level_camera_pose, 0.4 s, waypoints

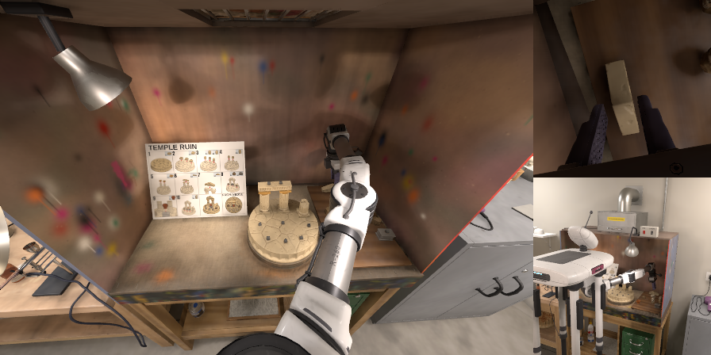R 310 483 641, 21 98 1, 4 0 -100, 33. Base. Head -2 36. Camera 1433, 0 59 80, 100 0 0
R577621410521598501504500400033 B500500500 E500500

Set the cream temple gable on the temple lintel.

R577632411521598502504501400033
